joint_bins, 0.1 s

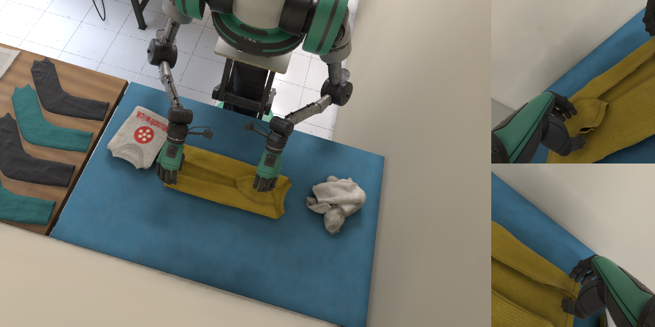R joints 20 24 -30 109 1 -68 38, 539 -126 37, 21 2 -98, 98 0 21, 41, tips 15 19 125, 21 75 126, 4 75 126, -13 75 122, -28 77 109. L joints 5 28 -23 125 -1 -70 36, 470 162 39, 20 1 -98, -98 -1 -20, 41, tips 15 -19 124, 21 -75 125, 4 -75 125, -12 -75 122, -27 -77 109. Torso joints 267. Base. Camera 807 115 1031, -36 -2 -93, -28 96 9

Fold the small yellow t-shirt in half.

129 128 128 128 130 124 127 110 128 128 128 128 128 128 128 128 128 128 128 128 128 128 128 127 128 128 129 130 125 128 108 128 128 128 128 128 128 128 128 128 128 128 128 128 128 128 128 128 128 128
